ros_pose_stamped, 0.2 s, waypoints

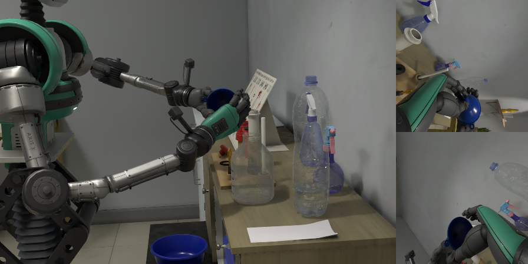R 495 -35 1124, 8 97 25, 92 -17 36, 96, tips 15 -11 123, 21 104 125, 4 106 125, -13 106 122, -28 104 102. L 497 29 1130, 13 -98 17, -93 -6 35, 6, tips 15 -37 124, 23 -59 125, 6 -57 125, -10 -43 56, -22 -42 51. Base. Camera 363 -1371 1331, 5 98 -21, 100 -6 -5
right_pose: {position: {x: 0.4949, y: -0.0350, z: 1.1243}, orientation: {x: -0.365, y: -0.493, z: -0.672, w: 0.415}}
right_gripper: {position: 0.0960}
right_thumb: {thumb_x: 0.0151, thumb_y: -0.0106, thumb_z: 0.1234}
right_index: {index_x: 0.0212, index_y: 0.1042, index_z: 0.1247}
right_middle: {middle_x: 0.0041, middle_y: 0.1059, middle_z: 0.1253}
right_ring: {ring_x: -0.0125, ring_y: 0.1063, ring_z: 0.1217}
right_little: {little_x: -0.0282, little_y: 0.1041, little_z: 0.1024}
left_pose: {position: {x: 0.4969, y: 0.0289, z: 1.1302}, orientation: {x: 0.553, y: -0.330, z: 0.474, w: 0.601}}
left_gripper: {position: 0.0062}
left_thumb: {thumb_x: 0.0152, thumb_y: -0.0366, thumb_z: 0.1243}
left_index: {index_x: 0.0231, index_y: -0.0587, index_z: 0.1255}
left_middle: {middle_x: 0.0057, middle_y: -0.0568, middle_z: 0.1248}
left_ring: {ring_x: -0.0101, ring_y: -0.0428, ring_z: 0.0561}
left_little: {little_x: -0.0221, little_y: -0.0415, little_z: 0.0507}
base: {forward: 0.0000, left: 0.0000, turn_left: 0.000}

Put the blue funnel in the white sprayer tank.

right_pose: {position: {x: 0.4946, y: -0.0346, z: 1.1240}, orientation: {x: -0.365, y: -0.491, z: -0.673, w: 0.416}}
right_gripper: {position: 0.0766}
right_thumb: {thumb_x: 0.0151, thumb_y: 0.0044, thumb_z: 0.1244}
right_index: {index_x: 0.0212, index_y: 0.0901, index_z: 0.1257}
right_middle: {middle_x: 0.0041, middle_y: 0.0939, middle_z: 0.1253}
right_ring: {ring_x: -0.0125, ring_y: 0.0943, ring_z: 0.1217}
right_little: {little_x: -0.0282, little_y: 0.0962, little_z: 0.1063}
left_pose: {position: {x: 0.4969, y: 0.0291, z: 1.1302}, orientation: {x: 0.553, y: -0.330, z: 0.474, w: 0.601}}
left_gripper: {position: 0.0000}
left_thumb: {thumb_x: 0.0194, thumb_y: -0.0488, thumb_z: 0.1202}
left_index: {index_x: 0.0219, index_y: -0.0477, index_z: 0.1212}
left_middle: {middle_x: 0.0057, middle_y: -0.0554, middle_z: 0.1242}
left_ring: {ring_x: -0.0106, ring_y: -0.0424, ring_z: 0.0557}
left_little: {little_x: -0.0217, little_y: -0.0415, little_z: 0.0506}
